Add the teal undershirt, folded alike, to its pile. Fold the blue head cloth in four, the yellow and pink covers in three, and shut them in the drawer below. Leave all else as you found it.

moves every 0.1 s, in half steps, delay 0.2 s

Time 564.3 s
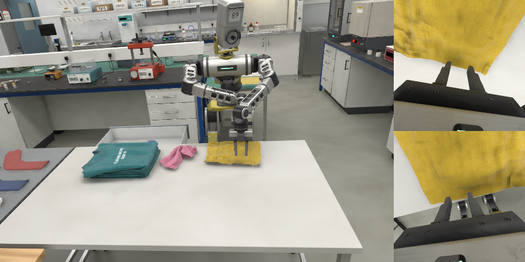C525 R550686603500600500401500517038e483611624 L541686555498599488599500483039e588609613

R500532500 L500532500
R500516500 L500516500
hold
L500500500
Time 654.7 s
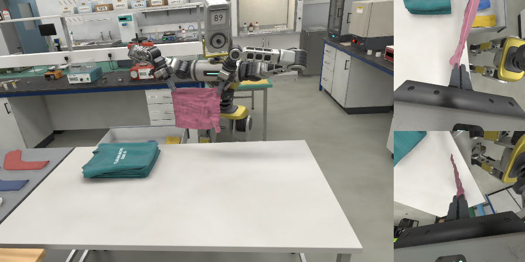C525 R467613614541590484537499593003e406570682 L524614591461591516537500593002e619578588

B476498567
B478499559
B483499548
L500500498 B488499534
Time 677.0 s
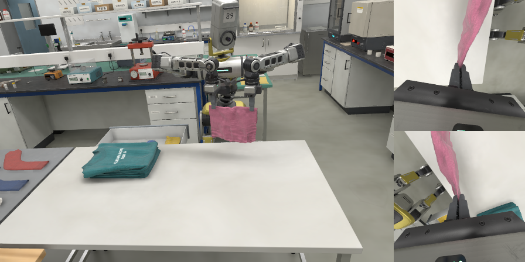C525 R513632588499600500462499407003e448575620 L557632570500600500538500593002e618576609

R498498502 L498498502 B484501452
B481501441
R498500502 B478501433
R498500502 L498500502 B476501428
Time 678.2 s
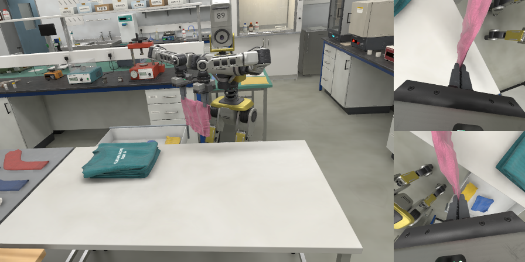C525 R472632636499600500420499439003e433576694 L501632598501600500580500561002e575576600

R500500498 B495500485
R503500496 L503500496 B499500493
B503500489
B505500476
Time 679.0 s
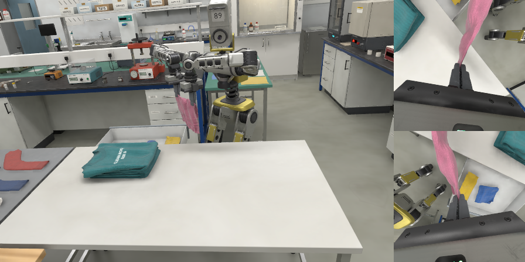C525 R462632649499600500412499453003e433575713 L484632606500600500588500547002e558576598

L498500502 B513499428
R500500502 B514499424
B514499423
B514499424
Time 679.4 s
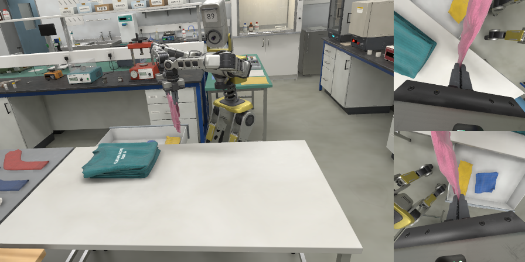C525 R446632663499600500404499472002e431576731 L459632617501600500596500529002e532576594

L500500500 B514499427
B513499432
B511499439
B509500448
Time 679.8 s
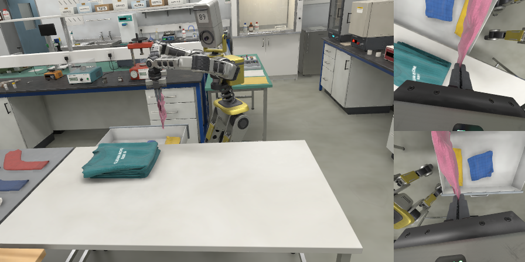C525 R432632683499600500400499494002e432576752 L435632635501600500600499506002e500576596

B507500459
L502500498 B505500471
R500500498 B503500484
R501500496 L503500496
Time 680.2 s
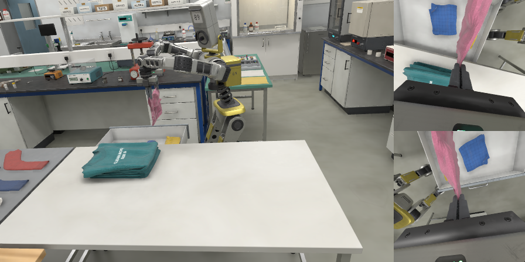C525 R426632697499600500400499508002e437576767 L422632649501600500600499492002e478576602

R501500496500500500500
L500500498
hold
R500500502
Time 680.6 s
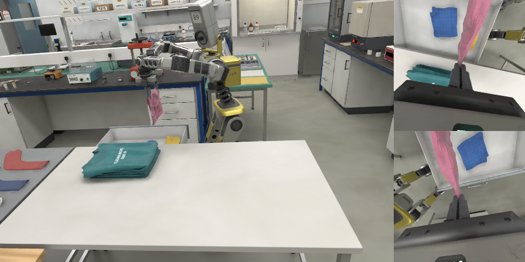C525 R425632698499600501400499510002e438576769 L421632650500600500600500490002e475576603

hold
hold
hold
hold
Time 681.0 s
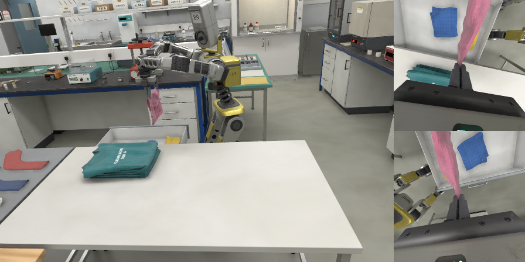C525 R425632698500600500400499510002e438576769 L421632650500600500600500490002e475576603

hold
hold
hold
hold
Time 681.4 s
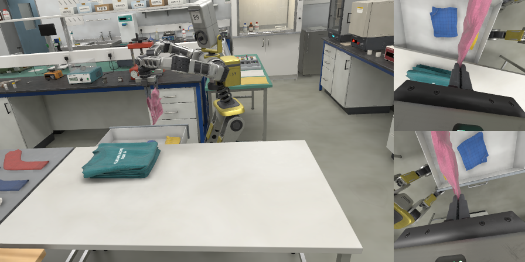C525 R425632698500600500400499510002e438576769 L421632650500600500600500490002e475576603

hold
hold
hold
R496514499 L496514499
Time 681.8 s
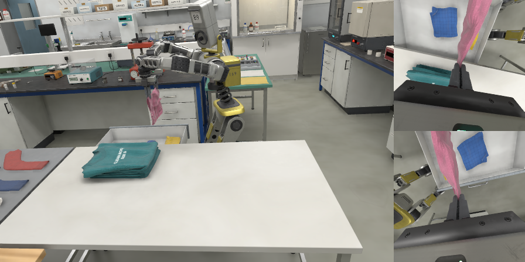C525 R425632698499600500400499510002e438576769 L421632650500600500600500490002e475576603

R492532500 L492530500
R490552500 L490550500
R490564500 L487564502
R492568498 L490568500
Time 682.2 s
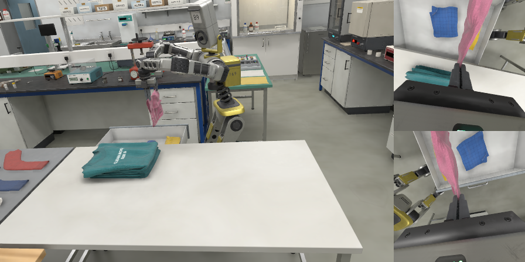C525 R424637698500600501400499510002e437577769 L420636650500600500600500490002e474578603

R494568499e492528498 L494568501
R496568499e493528497 L496568499
R498568500e493530497 L498568500
R498568500e493532495 L498568500
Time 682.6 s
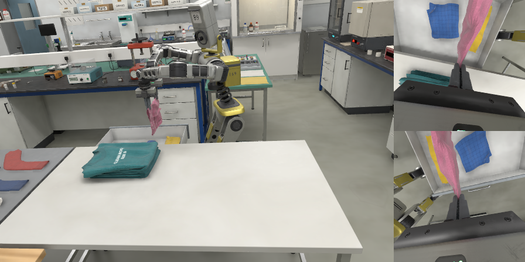C525 R423651698500600500400500510002e435584768 L418651650501600500600499490002e471584603

R500568500e493534493 L502568500
R506568499e495532495 L506568499
R513568498498500500500e495532493 L513568498
R519566498 L516566499
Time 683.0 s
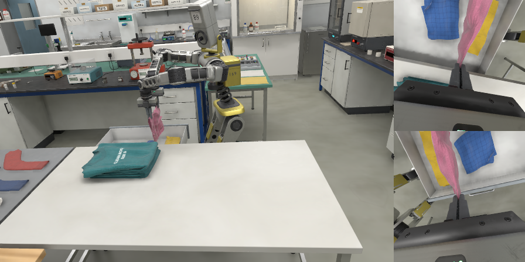C525 R422666698500600501400500510002e433591767 L418666650501600500600499490002e469591604

R523560498 L523562498
R531556498 L533556496
R542552496 L542550496
R550548493 L550548495
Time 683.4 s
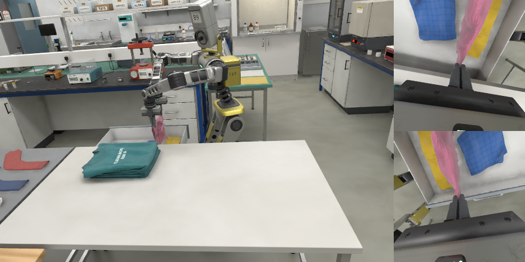C525 R428681697500600500400500510002e432600764 L423681650500600500600500490002e469598602

R554544494 L554546494
R554544496 L554546494
R552544496e500522478 L550544493e515514487
R548540495 L546540495e512510488
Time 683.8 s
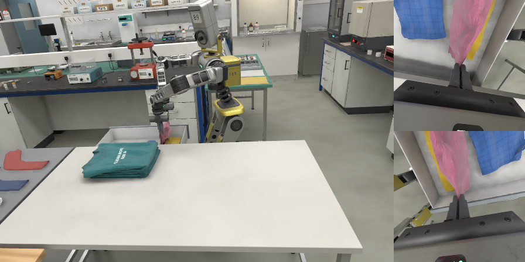C525 R437690696500600500400500510002e432604762 L433690649500600500600500490002e472601599

R542534496 L542534496
R531524496 L533524498
R521516498 L523516498e512514488
R510508500 L511508498e510516492
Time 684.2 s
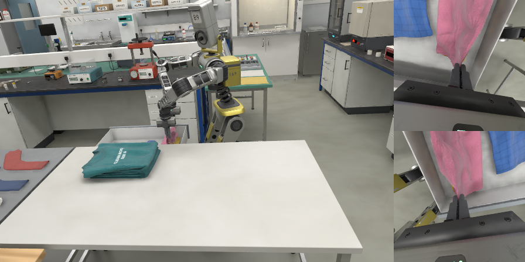C525 R447698695500600500400500510002e432609758 L442698648500600500600500490002e475604596

R504504501 Le502506498
R500500500 L500500500
hold
hold
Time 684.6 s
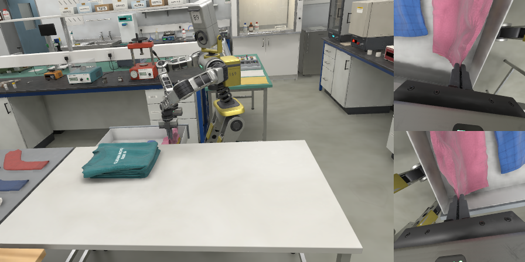C525 R449700695500600500400500510002e433611757 L444700647500600500600500490002e476607595

hold
hold
hold
R498508500501502496500 L498508502500502498500
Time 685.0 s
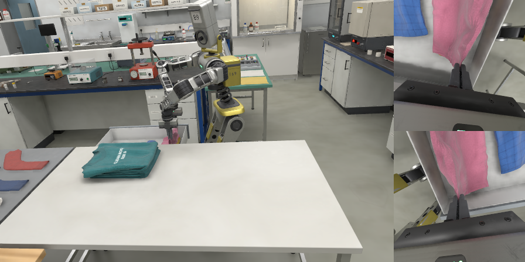C525 R449700695500600500400500510002e433611757 L444700647500600500600500490002e476607595

R494516501500502492500 L494516501499502494500
R487522502498500487500 L489524502500500490500
R483524503499500485500 L484526501499500485500
R477522502499500484500 L477524502497500483500
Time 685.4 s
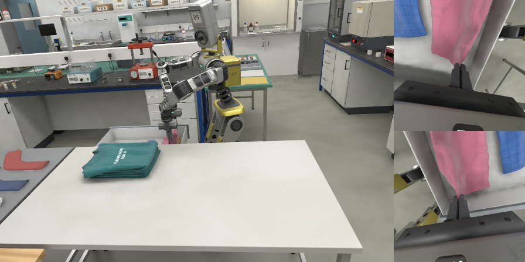C525 R448702695504600500401504510002e433612757 L444702648503600500599497490002e475608596

R473520501500500482500 L473520501497500483500
R471518503497500483500 L473518503499500484500
R473520505499500484500 L471518503499500484500
R473520503501500484500 L471518503499500484500
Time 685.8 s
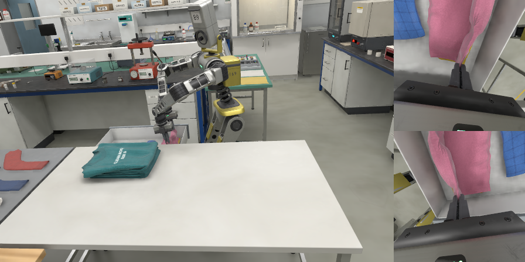C525 R443707696517599499402517510002e434617759 L439707648516599498598484490002e470612603

R471518501503500484500 L471518503497500485500
R471520503505498485500 L473520503497500485500
R473520503505498487500 L473520503499500485500
R475522503504498489500 L473522503500500488500
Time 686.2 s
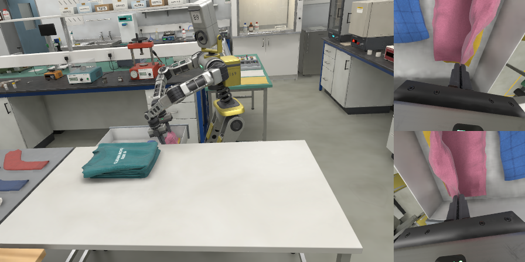C525 R436712696530595501405529510002e435624757 L432712649529596497595471490002e463619614

R473522501502498490500 L473522503500500492500
R475520501503498493500 L475520501497500493500
R481518502503500493500 L479518502499502494500
R485514501503500494500 L485514501499502496500
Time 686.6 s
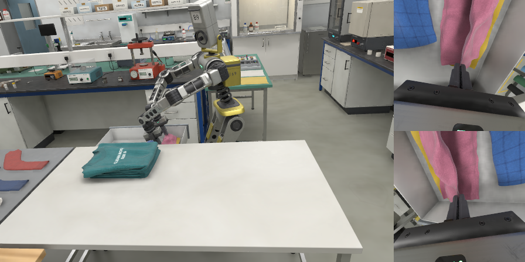C525 R431716697537593503407536509002e437628753 L427716649536593497593464491002e461624622

R489510502 L490510500498500498500
hold
R498502502500500500500
hold
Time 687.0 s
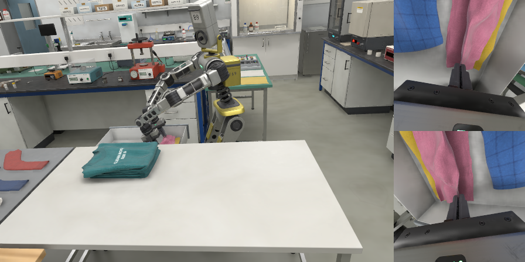C525 R429718697539592505408539510002e439631748 L424718649538592496592461490002e460629630

L500500500
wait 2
R496502499500500502500 L496502501502500502500
R492504500501500504500 L491504502501500504500
R490504500501500506500 L490504500501500506500
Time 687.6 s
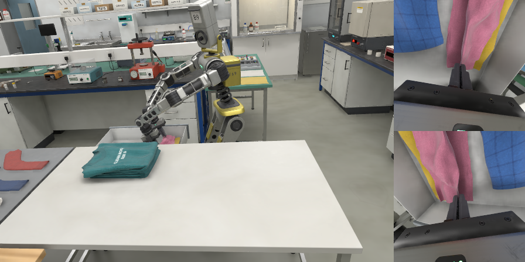C525 R428718697539592505408539510002e439631748 L424719649538592496592462490002e460629630

R490502500500500508500 L489502502500500508500
R489502502500500508500 L489502502500498508500
R489502502501498506500 L490502500501498506500
R494502501 L492502498
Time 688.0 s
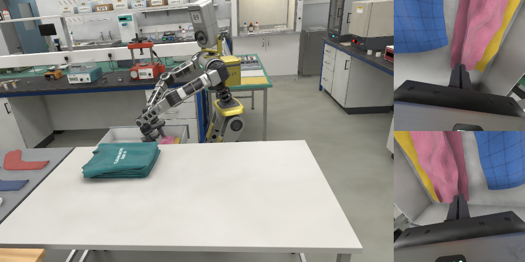C525 R426719697534594506406534510002e439631748 L421719650533594497594467490002e460629630

R498500500500500502500
hold
hold
hold
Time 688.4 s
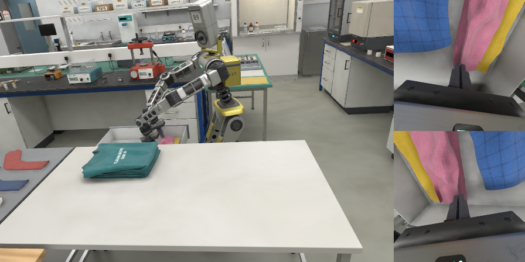C525 R425719697532595506405531509002e439631748 L420720650531595497595469491002e460629629

R500500500500500500518 L502500500500500500518
hold
L500500500
hold
hold
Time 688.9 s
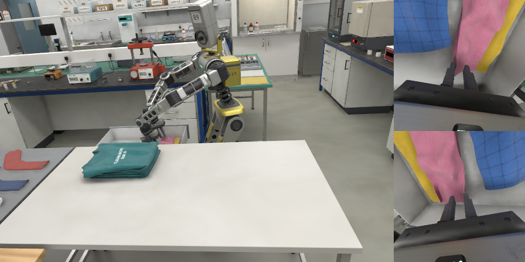C525 R425719697532595506405531509020e439630748 L420720650531595497595469491020e460629629

hold
R485494501501500506500e494486499 L485492501500502508500
R471484503501500515500 L471482503501502515500
R469466502500500518500 L469466502500500518500
